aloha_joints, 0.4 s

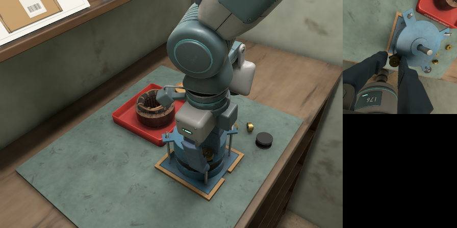R joints 19 26 117 -13 38 -169, 468 -188 122, -4 -14 -99, -33 -93 14, 31. Torso joints 248. Camera 412 180 545, 25 -70 -66, -96 -28 -6
[0.331, 0.448, 2.041, -0.235, 0.655, -2.946, 0.34, 0.248]

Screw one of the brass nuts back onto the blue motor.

[0.330, 0.449, 2.040, -0.234, 0.656, -2.946, 0.00, 0.248]
